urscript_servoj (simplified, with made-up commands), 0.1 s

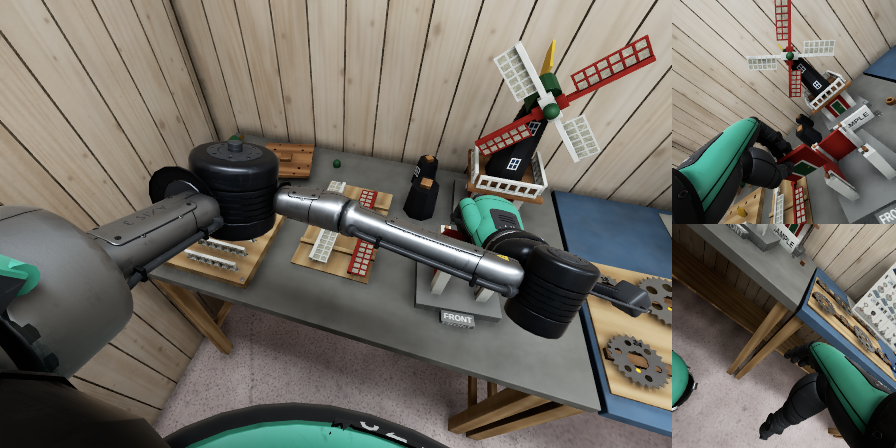R joints -48 -1 45 108 68 -50 -64, 115 -449 797, 1 1 -100, 100 0 1, 96, tips 15 -12 123, 21 106 124, 4 106 125, -13 107 122, -28 104 102. L joints 70 3 -93 104 11 -109 90, 425 -96 1076, 37 17 -91, -92 -3 -38, 1, tips 15 -37 124, 24 -53 125, 6 -53 125, -10 -42 56, -22 -41 51. Torso joints 399. Base. Head 17 49. Camera 80 23 1455, 62 19 -76, 30 -96 0
right: servoj([-0.8297, -0.0242, 0.7939, 1.8826, 1.1935, -0.8795, -1.1129])
right: rq_move(0)
right: set_thumb([0.015, -0.012, 0.123])
right: set_index([0.021, 0.106, 0.124])
right: set_middle([0.004, 0.106, 0.125])
right: set_ring([-0.013, 0.107, 0.122])
right: set_little([-0.028, 0.104, 0.102])
left: servoj([1.2254, 0.0609, -1.6178, 1.8098, 0.1845, -1.8959, 1.5745])
left: rq_move(253)
left: set_thumb([0.015, -0.037, 0.124])
left: set_index([0.024, -0.053, 0.125])
left: set_middle([0.006, -0.053, 0.125])
left: set_ring([-0.010, -0.042, 0.056])
left: set_little([-0.022, -0.041, 0.051])
set_torso([0.399])
set_base([0.000, 0.000, 0.0000])
set_head([0.3003, 0.8517])

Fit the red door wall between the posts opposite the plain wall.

right: servoj([-0.8296, -0.0251, 0.7931, 1.8816, 1.1938, -0.8788, -1.1143])
left: servoj([1.2043, -0.0865, -1.6433, 1.6366, 0.1552, -1.8673, 1.5941])
left: rq_move(254)
left: set_thumb([0.018, -0.057, 0.117])
left: set_index([0.021, -0.043, 0.121])
left: set_middle([0.006, -0.044, 0.120])
left: set_little([-0.021, -0.041, 0.051])
set_head([0.2976, 0.8497])
